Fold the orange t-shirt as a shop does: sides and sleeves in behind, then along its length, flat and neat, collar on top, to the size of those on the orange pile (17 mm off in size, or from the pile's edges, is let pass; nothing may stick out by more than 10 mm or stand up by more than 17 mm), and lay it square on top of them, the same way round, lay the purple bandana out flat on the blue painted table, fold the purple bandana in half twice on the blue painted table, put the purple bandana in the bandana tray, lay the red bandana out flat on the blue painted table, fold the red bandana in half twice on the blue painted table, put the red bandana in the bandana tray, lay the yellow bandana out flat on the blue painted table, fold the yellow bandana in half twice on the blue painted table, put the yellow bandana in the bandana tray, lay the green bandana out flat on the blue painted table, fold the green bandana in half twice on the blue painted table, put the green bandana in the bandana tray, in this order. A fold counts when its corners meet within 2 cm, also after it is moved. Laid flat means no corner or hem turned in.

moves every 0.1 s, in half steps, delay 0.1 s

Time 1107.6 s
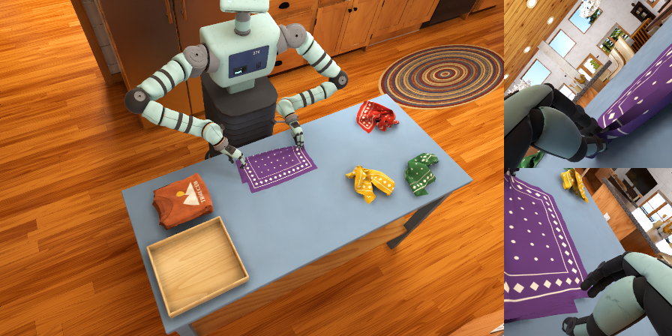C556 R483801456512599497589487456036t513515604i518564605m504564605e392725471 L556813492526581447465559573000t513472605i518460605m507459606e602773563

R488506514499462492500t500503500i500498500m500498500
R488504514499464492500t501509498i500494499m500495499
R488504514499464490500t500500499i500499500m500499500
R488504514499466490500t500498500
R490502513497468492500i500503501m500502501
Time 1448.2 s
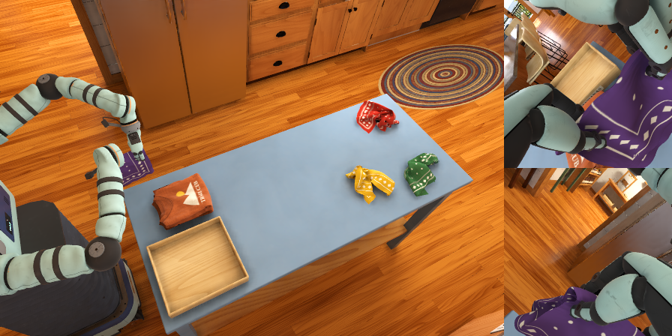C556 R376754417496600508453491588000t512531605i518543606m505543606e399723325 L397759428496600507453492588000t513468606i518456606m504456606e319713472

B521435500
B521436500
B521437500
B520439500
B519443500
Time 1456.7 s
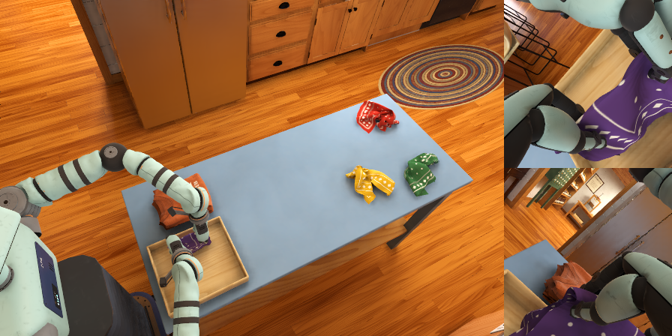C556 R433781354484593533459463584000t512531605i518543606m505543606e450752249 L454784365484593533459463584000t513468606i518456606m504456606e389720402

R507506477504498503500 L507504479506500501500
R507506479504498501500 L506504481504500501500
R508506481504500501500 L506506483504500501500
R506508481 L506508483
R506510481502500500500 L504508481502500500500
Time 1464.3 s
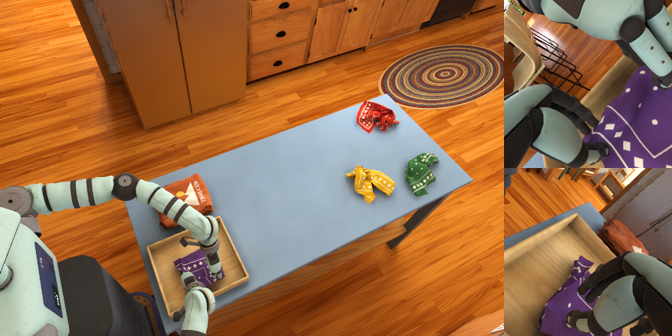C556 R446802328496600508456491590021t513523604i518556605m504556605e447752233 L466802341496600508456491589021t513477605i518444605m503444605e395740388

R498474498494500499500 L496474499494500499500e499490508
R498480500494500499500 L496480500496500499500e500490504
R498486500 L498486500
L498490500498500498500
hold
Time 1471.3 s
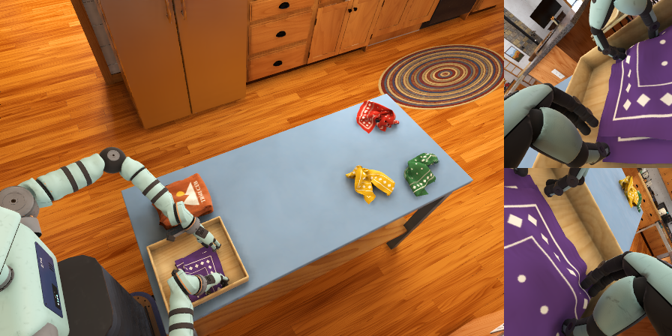C556 R468815329511598486584498555040t513513604i518566605m504566605e447760248 L461812365516598493410518540021t513477605i518444605m503444605e378741414

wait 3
R498502498
L498498498
L498500498
L498502498
L500502498
L500498498
hold
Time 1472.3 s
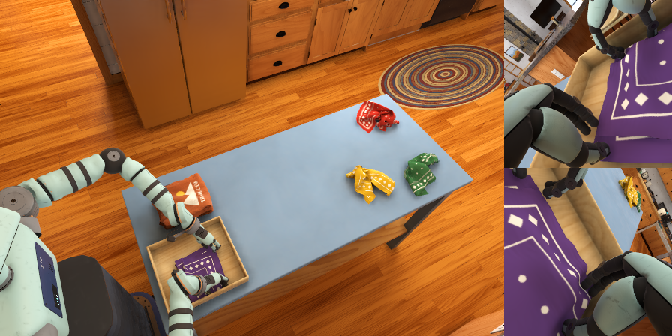C556 R468815329511598487584498555040t513513604i518566605m504566605e447760248 L461813365516598493410518540021t513477605i518444605m503444605e378742414

L498498498
Ri500500501
hold
L498498500
hold
R500504498
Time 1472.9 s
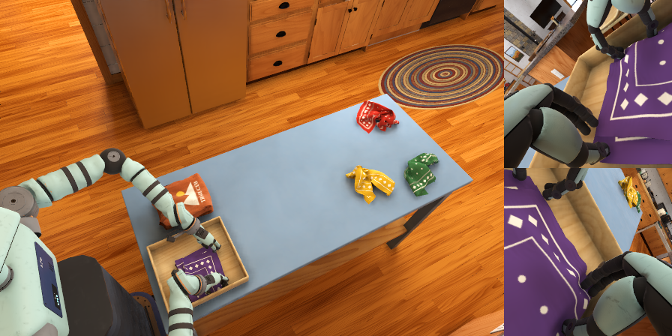C556 R468815329511598487584498555040t513513604i518565606m504566605e447760248 L461814365516598493410518540021t513477605i518444605m503444605e378742414

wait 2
R498502498 L500498498
Ri500501500
L500498498
L502500498
Ri501501499 L503500496
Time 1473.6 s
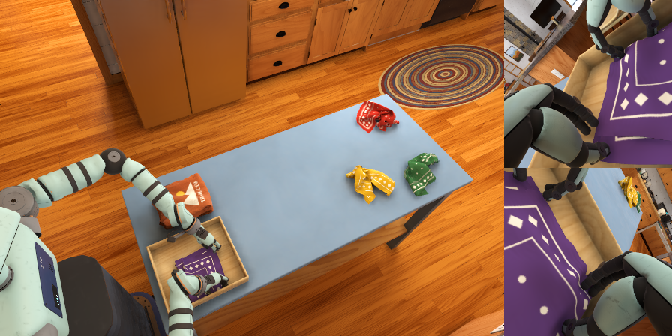C556 R468815329511598487584498555040t513513604i517565606m504566605e447760248 L461814365516598493410518540021t513477605i518444605m503444605e378742414

L503500496
L505500495
R498502498 L505500495
L505500495
L505498495t500499500
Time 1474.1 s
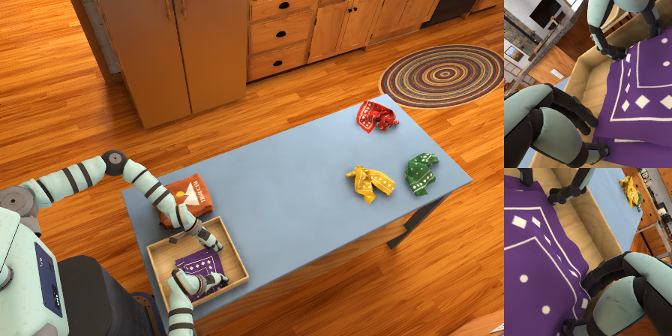C556 R468815329511598486584498555040t513513604i518566605m504566605e447760248 L463814364516598493410517540020t513477605i518444605m503444605e380742412

R500504498i500500501 L503498496
Ri500499501 L504500498
R498502498
L500498498
hold
hold
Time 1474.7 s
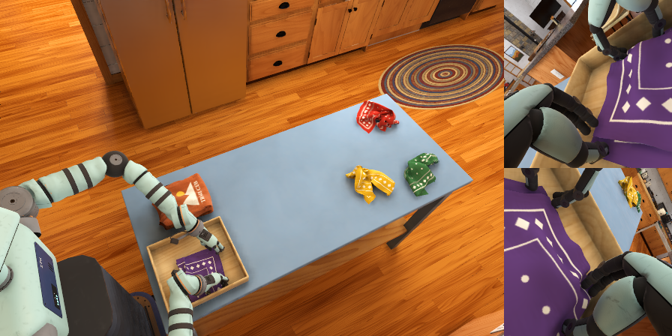C556 R468815329511598487584498555040t513513604i518566605m504566605e447760248 L464814363516598493410517540020t513476605i518444605m503444605e381742411

hold
R498496498 Lt500501500
R498492498
R498486500
R498476500
R498472500
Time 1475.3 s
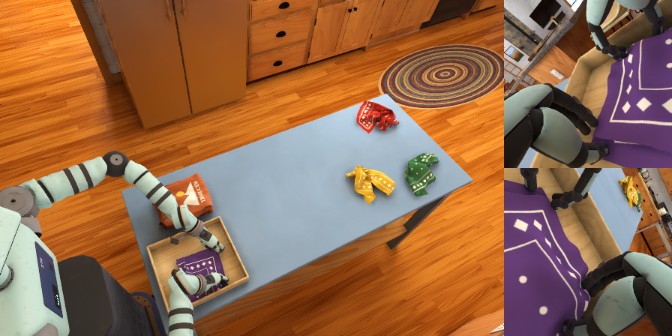C556 R468813329511598486584498555040t513513604i518565606m504566605e447759248 L464814363516598493410517540020t513477604i518444605m503444605e381742411

R498472502
R498474502
R498476502t500503500i500497500m500497500
R499480506502502504500t500505500i500494500m500495500
R499484508505504509500
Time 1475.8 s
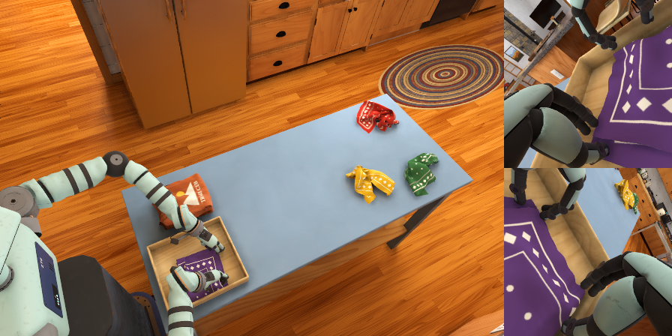C556 R468807329511598486584499555039t513513604i518565606m504566605e448756248 L464814363516598493410517540020t513477604i518444605m503444605e381742411

R503486512510506515500t500504500i500495500m500495500
R508486517514506518500t500504500m500496500
R510488519517508522500t500502500i500497499m500499500
R508488519519510524500t500509498i500493498m500498499
R508490519519508522500t499500500i500499500m499500500
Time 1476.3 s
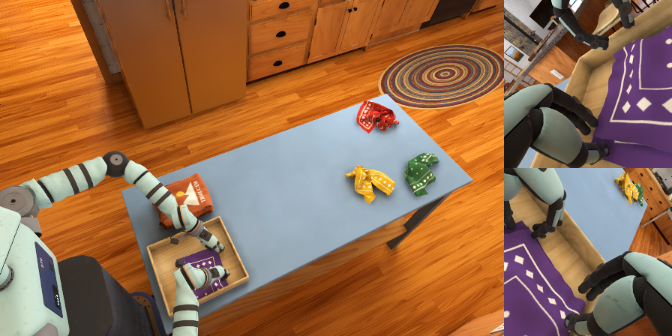C556 R469804333495600497586506550027t513519604i518558605m504559605e449755248 L464814363516598493410517540020t513477604i518444605m503444605e381742411

R508492515517508520500t500505499i500497500m500498500
R505494511512506517500t500497501i500504501m500500501
R503494508509504511500
hold
Rt500499500
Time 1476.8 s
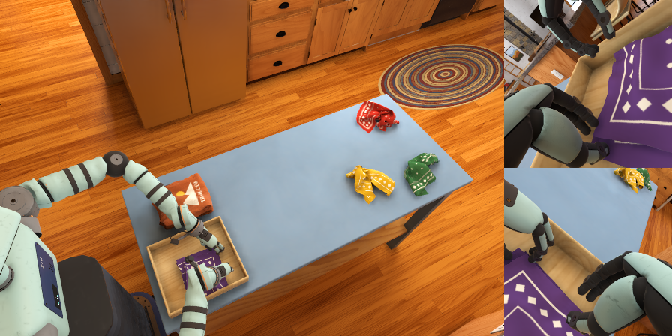C556 R471802338478597511588515546023t513522604i518557605m503558605e449756248 L464814363516598493410517540020t513477604i518444605m503444605e381742411

hold
hold
R498498500500498500500t500502500i500499500m500499500 L498496498
R496498500500496500500t501509499i500495499m500497499 L498492498
R492496501500492498500t500502500i500499500m500499500 L498488500
R490496501498488498500t500508498i500494499m500496499 L498486500
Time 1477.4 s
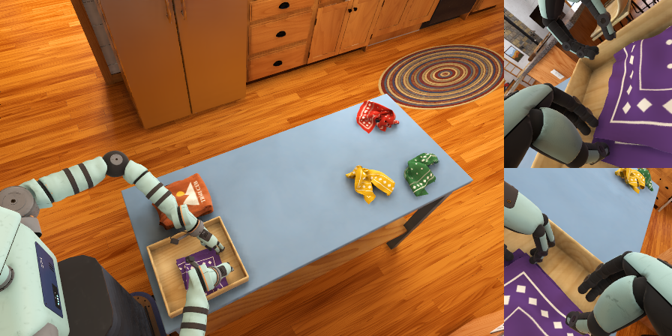C556 R471802338477597511587515547022t513523604i518557605m503558605e449756248 L464813363516598493410517540020t513477604i518444605m503444605e381741411

R488498503498484498500t499498500i500501500m500499500 L496486499
R487498506500480496500 L496490499
R485496506500478496500t500496501 L498494498500504500500
R483496506498476496500 L500496498500508500500
R481498506498472496500 L500496496500512502500
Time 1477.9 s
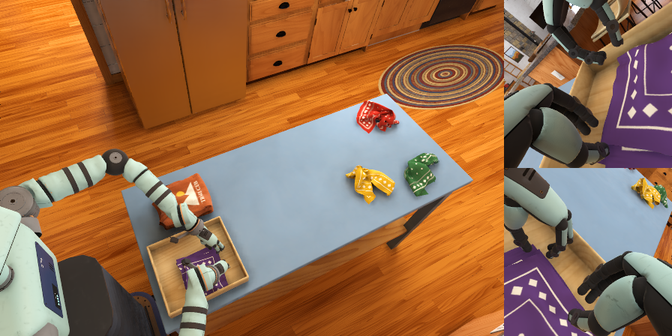C556 R468802339479598506578513561019t512524604i518556605m503555605e449756248 L464811363516598493411517541020t513477604i518444605m503444605e381739411

R481498506498470496500 L502494498500516500500e520470481
R479496507498468496500 L506494497502520498500
R477496507498466496500 L505496495502522500500
R475498509498464496500 L505494493500526500500
R475498511498464496500 L503496496498528500500
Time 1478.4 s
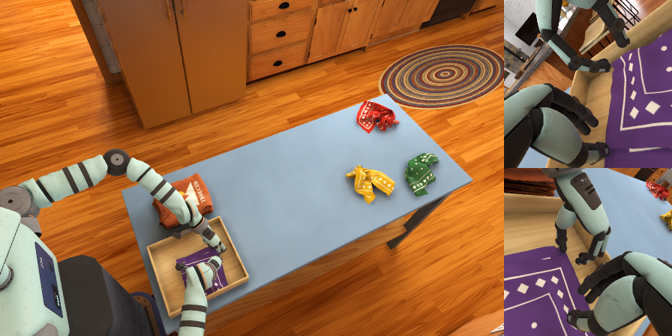C556 R463802341482598498558512581020t513523604i518556605m503555605e449755249 L466811362514599491418517555020t513477604i518444605m503444605e384737408

R475498511498464496500 L504496498500528500500
R475496509498464496500 L505496495500528498500
R475496507499464494500 L507496493500528498500
R475498507499464494500 L505498495500526500500
R475498509498464496500 L504498498500522500500
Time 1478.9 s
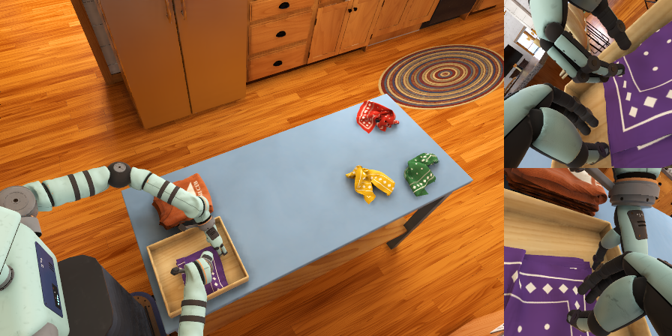C556 R457802343489599491527512595020t513523604i518556605m503555605e449755252 L469810361511598487436517575020t513477604i518444605m503444605e383751404

R475498511498464496500 L504496498500520500500
R475498509498466496500 L504496498500516500500
R477498509498468496500 L502496498500510500500
R477498509498468496500 L500496498502506500500
R477498509498470496500
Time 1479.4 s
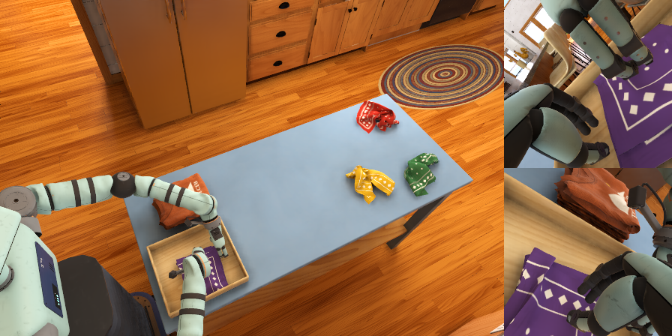C556 R451803346497599486495514599020t513523604i518556605m503555605e449755257 L470811361508598485450518585020t513477604i518444605m503444605e387753397

R479498509498474496500 L496500499
R481498508498476496500 L496502499
R483498508500480496500 L496504499
R485498508500482498500 L496504500
R487498506498486498500 L498502500
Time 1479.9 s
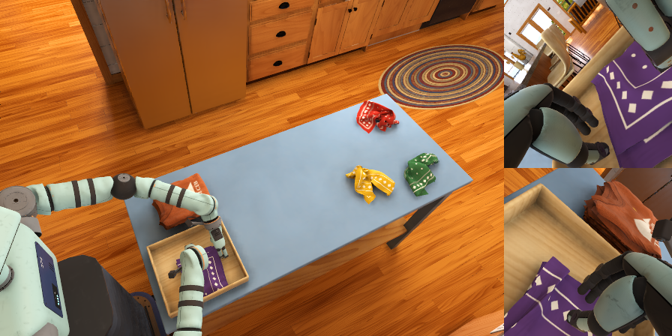C556 R446803349504599484471516594020t513523604i518556605m503555605e449755261 L470812360508599485451517585020t513477604i518444605m503444605e387754396

R489498505498490498500 L498502498
R491498505 L496500499
R495500507500498500500 L496498500
R497502506
R497504506
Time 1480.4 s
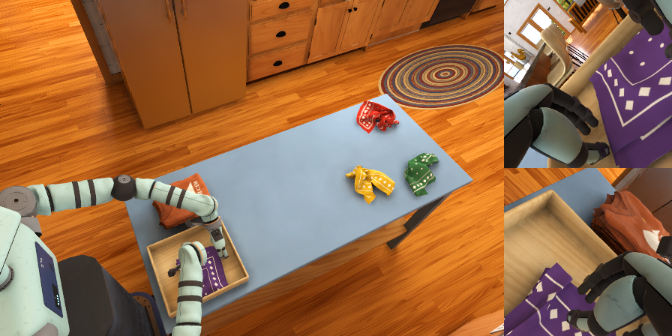C556 R444804350506598483463518591020t513523604i518556605m503555605e449755265 L470813361508599485451517585020t513477604i518444605m503444605e387754395

R497506506
R497510506
R499512506
R501512506
R499512506
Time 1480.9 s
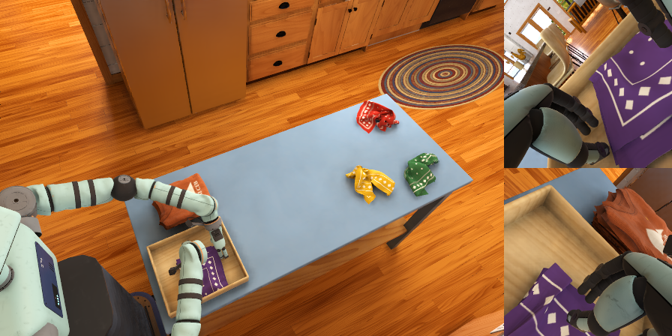C556 R444807352506598483463518591020t513523604i518556605m503555605e448757267 L470813361508599485451517585020t513477604i518444605m503444605e387754395

R499512506
R500512504
R500510504
R499508504
R498506502
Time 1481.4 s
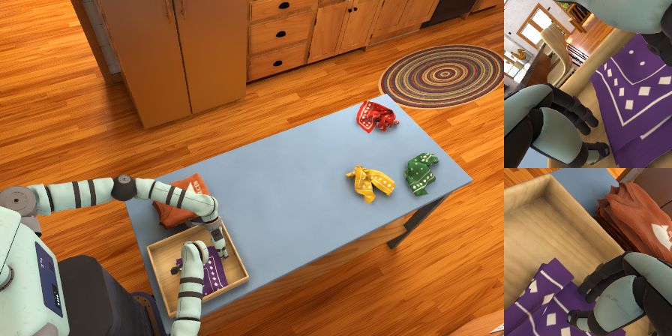C556 R445811354506598483463518591020t513523604i518556605m503555605e446759269 L470813361508599485451517585020t513477604i518444605m503444605e387754395

R498502502
R498500500
hold
hold
hold
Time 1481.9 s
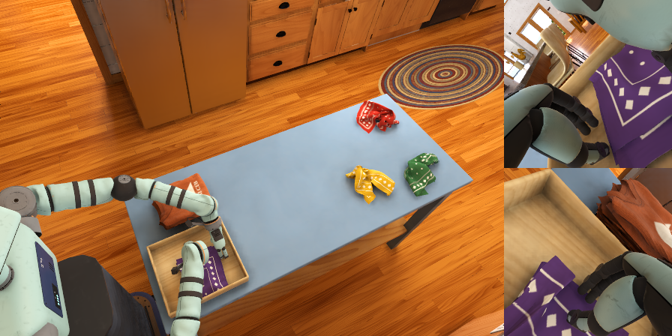C556 R445812355506598483463518591020t513523604i518556605m503555605e446760269 L470813361508599485451517585020t513477604i518444605m503444605e387754395

R498496500 L491494495
R498496502 L483494492500500498500
R498496502502500498500 L477492491
R498498502 L474492489498500500500
L476494489e490494519
